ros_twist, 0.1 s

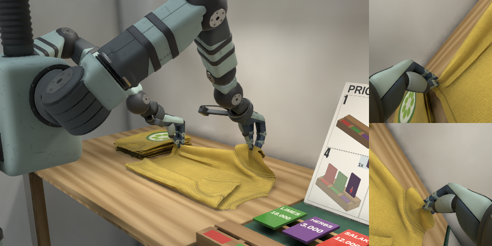R 598 -131 91, 14 4 -99, 96 23 15, 0, tips 11 36 105, 19 43 106, 3 45 106, -11 38 102. L 580 162 43, 22 0 -98, -98 1 -22, 0, tips 14 -34 104, 19 -43 106, 3 -39 106, -11 -38 102. Base. Camera -318 -1037 465, 59 77 -23, 78 -62 -5

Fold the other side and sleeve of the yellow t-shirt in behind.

right_twist: {linear: {x: -0.066, y: -0.002, z: 0.033}, angular: {x: 0.02, y: -0.07, z: -0.33}}
right_gripper: {position: 0.000}
right_thumb: {thumb_x: 0.000, thumb_y: 0.000, thumb_z: 0.000}
right_index: {index_x: 0.000, index_y: 0.000, index_z: 0.000}
right_middle: {middle_x: 0.000, middle_y: 0.000, middle_z: 0.000}
right_ring: {ring_x: 0.000, ring_y: 0.000, ring_z: 0.000}
left_twist: {linear: {x: -0.020, y: -0.001, z: 0.011}, angular: {x: 0.00, y: -0.14, z: 0.01}}
left_gripper: {position: 0.000}
left_thumb: {thumb_x: 0.000, thumb_y: 0.000, thumb_z: 0.000}
left_index: {index_x: 0.000, index_y: 0.000, index_z: 0.000}
left_middle: {middle_x: 0.000, middle_y: 0.000, middle_z: 0.000}
left_ring: {ring_x: 0.000, ring_y: 0.000, ring_z: 0.000}
cmd_vel: {linear: {x: 0.000, y: 0.000}, angular: {z: 0.00}}
